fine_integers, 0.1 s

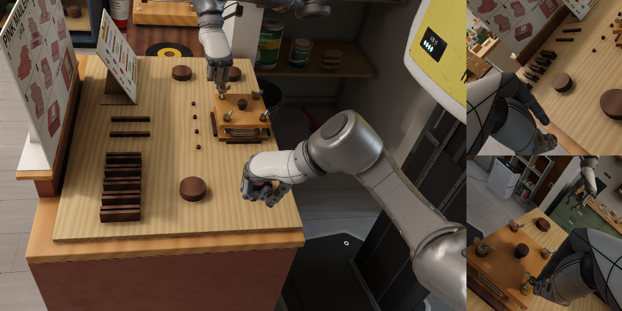R 451 -345 110, 0 8 -100, 1 100 8, 0, tips 17 44 134, 18 59 136, 7 48 67, -11 47 60. L 473 54 126, 0 0 -100, -83 55 0, 6, tips 16 -34 135, 17 -67 136, 7 -47 80, -11 -44 71. Base. Camera 741 522 735, -28 -67 -69, -95 28 11
45066,-34479,10978,172,31347,1277,0,1747,4422,13441,1801,5875,13593,675,4833,6731,-1097,4659,5969,47333,5408,12641,-14830,27669,-8,633,1582,-3414,13453,1656,-6657,13556,691,-4678,8016,-1083,-4375,7091,0,0,0

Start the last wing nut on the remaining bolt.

45194,-34557,10865,144,30916,1296,38,1762,5385,13141,1969,4918,13265,672,4823,6758,-1098,4662,5960,47362,5410,12628,-14829,27664,-10,665,1599,-3423,13452,1601,-6659,13526,685,-4682,8031,-1086,-4404,7020,2,-2,0
